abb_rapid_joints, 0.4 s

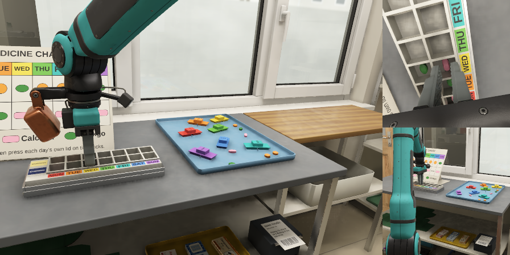R joints -21 13 107 0 60 -62, 694 239 52, 0 0 -100, -99 12 0, 15. Camera 109 324 331, 81 -48 -34, -49 -87 5
MoveAbsJ [-20.8,12.6,107.0,-0.3,60.1,-62.3], vmax, fine, tool0;
g_MoveTo 14.9;

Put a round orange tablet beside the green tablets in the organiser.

MoveAbsJ [-19.1,11.2,107.6,-0.3,61.0,-63.9], vmax, fine, tool0;
g_MoveTo 27.9;
